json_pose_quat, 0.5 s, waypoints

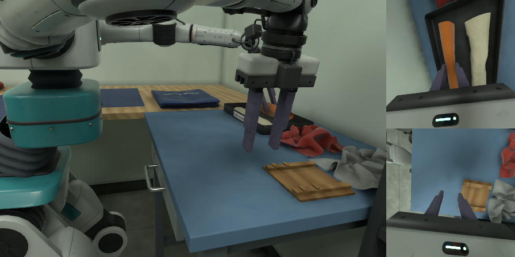R 436 -320 911, 1 14 -99, 100 -5 0, 46. L 742 97 878, 42 -2 -91, -91 4 -42, 27. Base. Camera 163 -715 1087, 30 90 -31, 95 -31 3
{"right": {"position": [0.436, -0.320, 0.911], "rotation": [0.050, -0.723, -0.687, -0.052], "gripper": 0.046}, "left": {"position": [0.742, 0.097, 0.878], "rotation": [0.147, -0.674, 0.706, -0.158], "gripper": 0.027}, "base": [0.000, 0.000, 0.000]}

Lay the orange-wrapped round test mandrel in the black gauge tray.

{"left": {"position": [0.742, 0.097, 0.865], "rotation": [0.146, -0.675, 0.707, -0.153], "gripper": 0.000}, "base": [0.000, 0.000, -0.001]}
